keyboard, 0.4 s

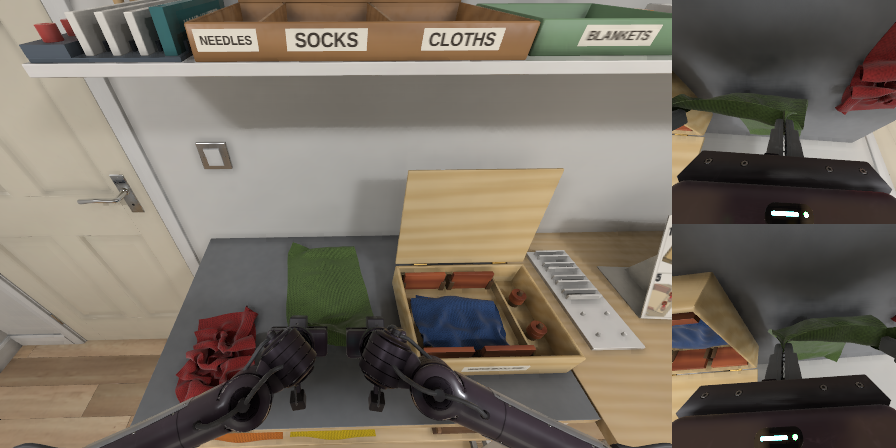R 76 608 305, 0 80 60, -100 0 -1, 2. L -72 607 307, 0 80 60, -100 0 0, 2. Base. Head 0 42. Camera 1547, 0 67 74, 100 0 0

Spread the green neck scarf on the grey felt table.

R> d1 f29 s30 k4 x2 L> f30 s31 k4 x2
